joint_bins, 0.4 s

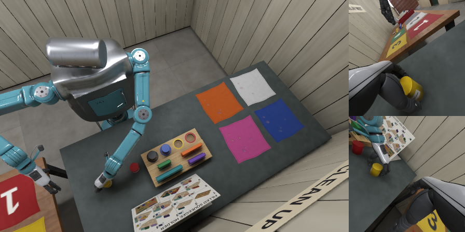R joints 77 102 -77 129 74 -47 25, 399 -406 975, 0 0 -100, 99 17 1, 96, tips 15 -12 123, 21 106 124, 4 106 125. L joints 76 -17 -86 44 78 -45 -15, 503 -207 847, 0 -1 -100, -31 95 -1, 70, tips 15 -4 124, 21 -89 125, 4 -89 126. Torso joints 295. Base. Camera 761 25 2016, -34 24 -91, 48 88 6

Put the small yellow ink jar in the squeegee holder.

128 128 128 128 128 128 128 255 128 128 128 128 128 128 128 128 128 128 128 128 128 128 128 128 149 128 122 128 128 136 128 128 135 128 128 128 128 128
